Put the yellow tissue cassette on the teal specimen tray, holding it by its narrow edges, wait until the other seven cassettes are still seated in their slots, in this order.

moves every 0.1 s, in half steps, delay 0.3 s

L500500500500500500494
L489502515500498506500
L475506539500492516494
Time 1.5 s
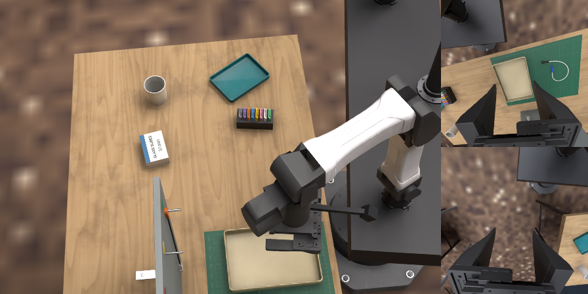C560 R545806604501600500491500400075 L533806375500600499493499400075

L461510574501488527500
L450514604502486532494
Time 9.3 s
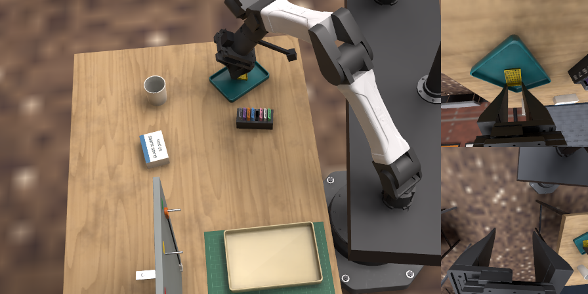C560 R545806604501600500491500400075 L492845509440580498510505401028

hold
L500510500
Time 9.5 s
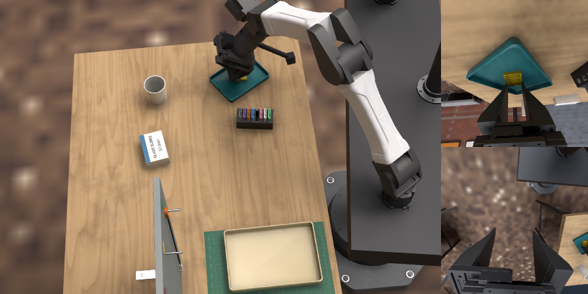C560 R545806604501600500491500400075 L491847509439579498510505401028

hold
L502510500500502498510
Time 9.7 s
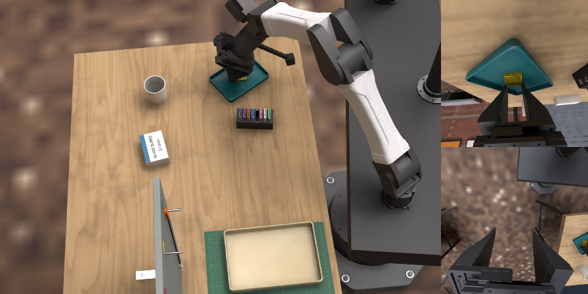C560 R545806604501600500491500400075 L491847509438578498510505401028

L502510500500502498508
hold
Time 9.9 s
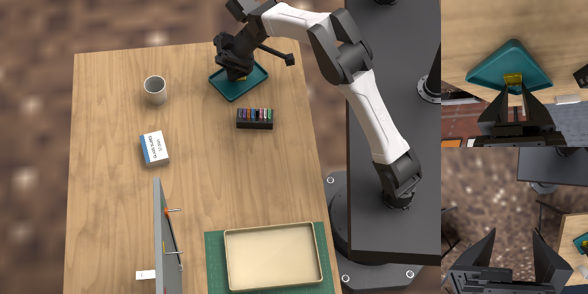C560 R545806604501600500491500400075 L491847509438578498510505401028

hold
L506506499499502496504
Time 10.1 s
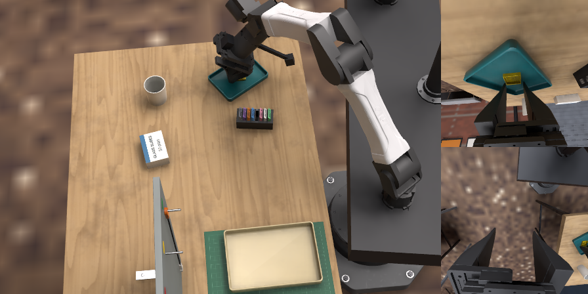C560 R545806604501600500491500400075 L490847509437578498510505401036

L513486493497500495500
L519460487494500493527
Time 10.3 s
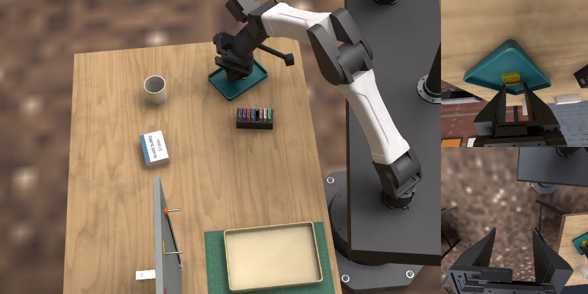C560 R545806604501600500491500400075 L490847509437578498510505401036

L527428478
L532402471495498495514
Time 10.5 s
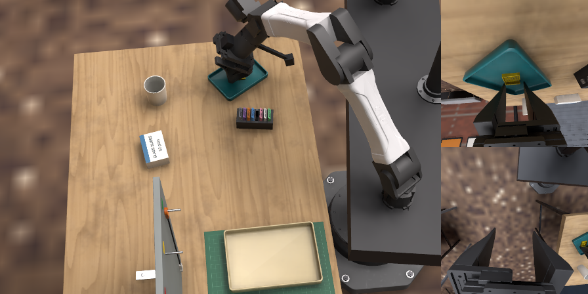C560 R545806604501600500491500400075 L491847509437578498510505401051

L540396463
L547404457495496497500
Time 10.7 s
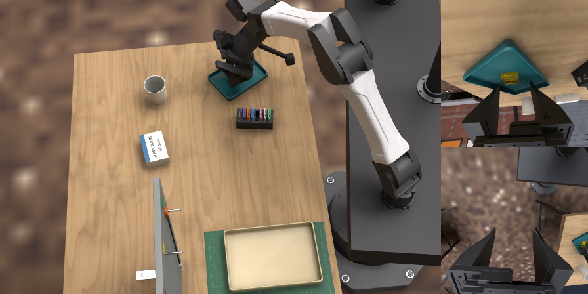C560 R545806604501600500491500400075 L492841508438578498509505401073

L544420456496496499500
L535438460498496499500
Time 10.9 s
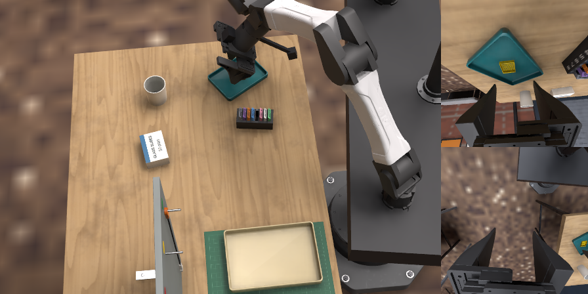C560 R545806604501600500491500400075 L494833507438578498509505401075

L523462469
hold
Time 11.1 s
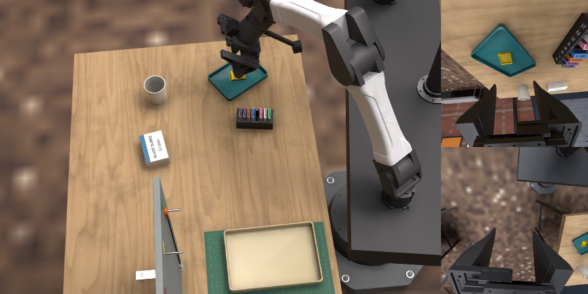C560 R545806604501600500491500400075 L496827505438578498510505401075

L507492488
hold
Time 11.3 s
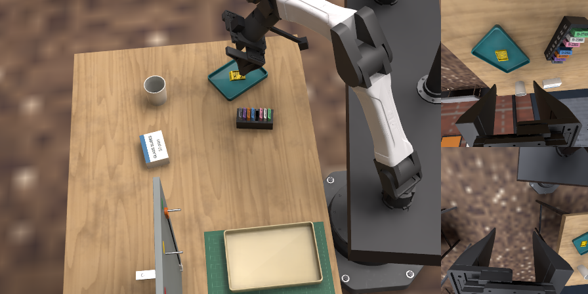C560 R545806604501600500491500400075 L498823502438578497510505401075

hold
hold
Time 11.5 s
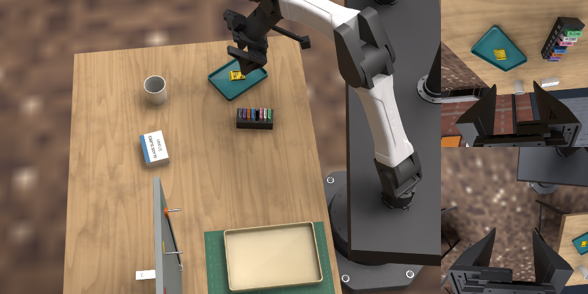C560 R545806604501600500491500400075 L499823502438579497510504401075

hold
hold
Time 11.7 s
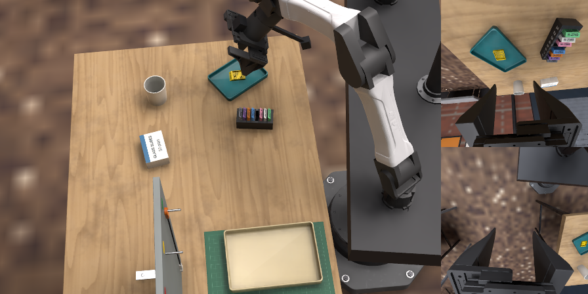C560 R545806604501600500491500400075 L499823501438579497510504401075

hold
hold
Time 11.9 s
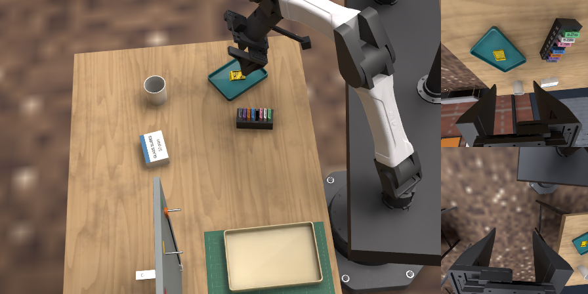C560 R545806604501600500491500400075 L499823501438579497510504401075

hold
hold
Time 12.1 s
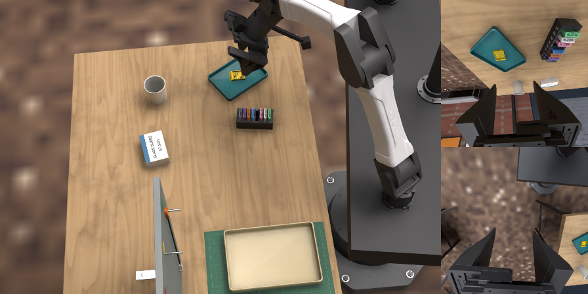C560 R545806604501600500491500400075 L499823501438579497510504401075

hold
hold
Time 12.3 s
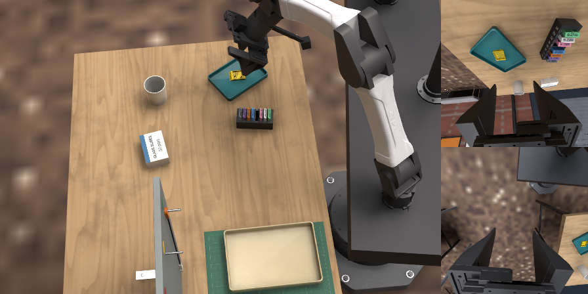C560 R545806604501600500491500400075 L499823501438579497510504401075

hold
hold
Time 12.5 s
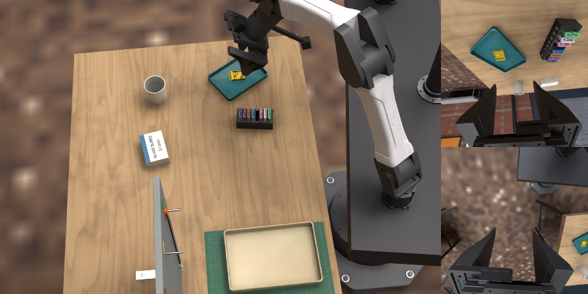C560 R545806604501600500491500400075 L499823501438579497510504401075

hold
hold
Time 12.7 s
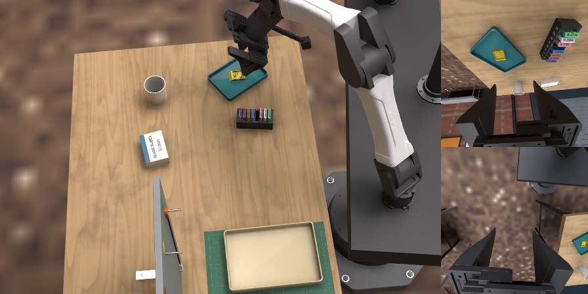C560 R545806604501600500491500400075 L499823501438579497510504401075

hold
hold
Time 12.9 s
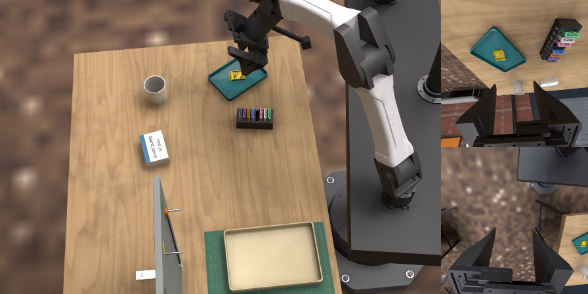C560 R545806604501600500491500400075 L499823501438579497510504401075

hold
hold
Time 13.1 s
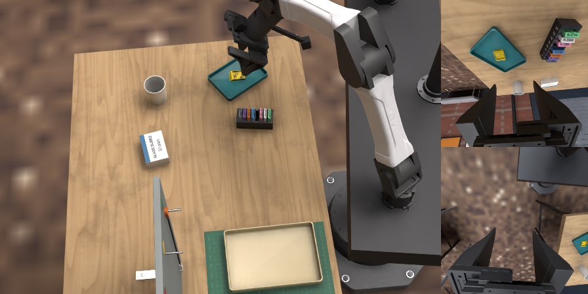C560 R545806604501600500491500400075 L499823501438579497510504401075

hold
hold
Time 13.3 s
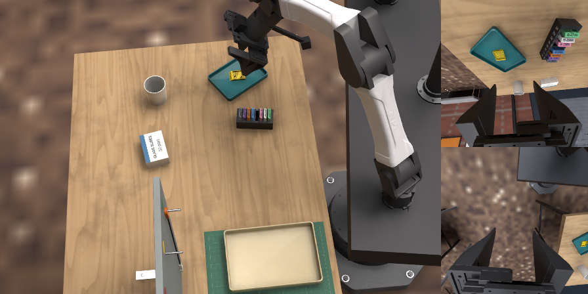C560 R545806604501600500491500400075 L499823501438579497510504401075

hold
hold
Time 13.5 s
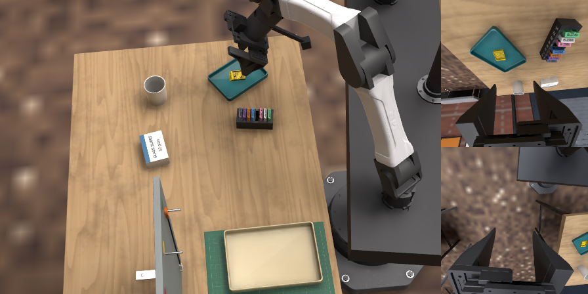C560 R545806604501600500491500400075 L499823501438579497510504401075

hold
hold
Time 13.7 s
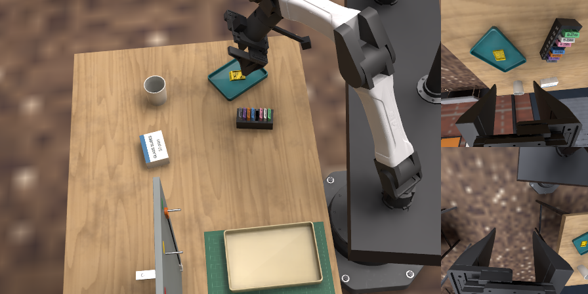C560 R545806604501600500491500400075 L499823501438579497510504401075

done
